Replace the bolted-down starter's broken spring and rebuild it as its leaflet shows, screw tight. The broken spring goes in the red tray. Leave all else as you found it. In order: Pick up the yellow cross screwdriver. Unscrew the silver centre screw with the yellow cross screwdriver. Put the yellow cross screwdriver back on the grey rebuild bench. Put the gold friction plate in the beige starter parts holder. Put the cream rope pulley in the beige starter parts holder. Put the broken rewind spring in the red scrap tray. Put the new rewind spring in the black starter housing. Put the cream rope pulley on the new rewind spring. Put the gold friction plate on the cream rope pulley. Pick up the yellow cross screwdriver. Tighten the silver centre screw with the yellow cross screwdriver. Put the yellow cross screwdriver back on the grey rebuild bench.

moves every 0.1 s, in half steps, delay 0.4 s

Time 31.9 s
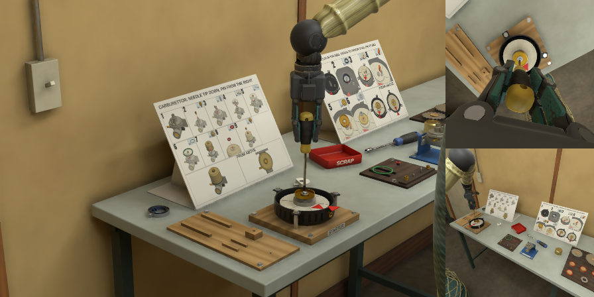C520 R551643685501600500599499486031e654528711

R499498496500616500500
R502498498500614500500
R502498498500616500500
R499500496500616500500e455456411
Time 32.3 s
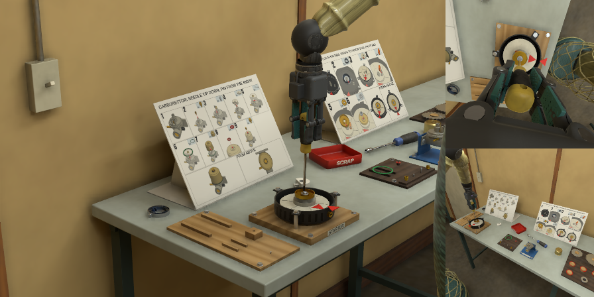C520 R552643685500600500553500415031e649515698

R499500496500614500500
R500500498500614500500
R500498498500616500500e448472406
R498498498502616500500
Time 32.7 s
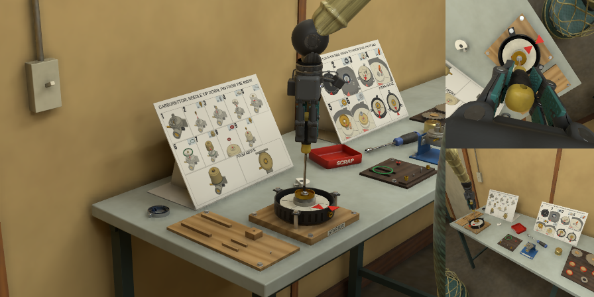C520 R552643685500600500469500405031e640503680

R498498498502592500500
R500500498500548500500
hold
hold
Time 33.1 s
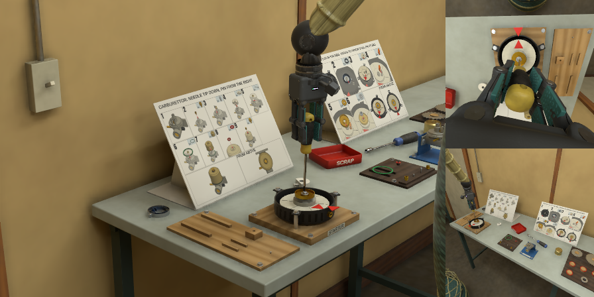C520 R552643684500600500407500463031e630496660

hold
R500498500
hold
R502502502
